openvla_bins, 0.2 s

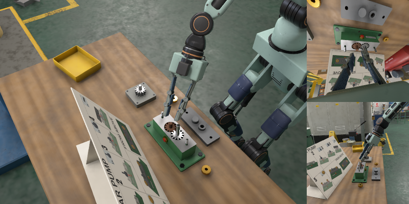R 63 32 930, -28 92 28, 86 37 -34, 28. Camera 840, -1 -67 -75

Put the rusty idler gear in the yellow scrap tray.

126 136 133 128 128 128 45
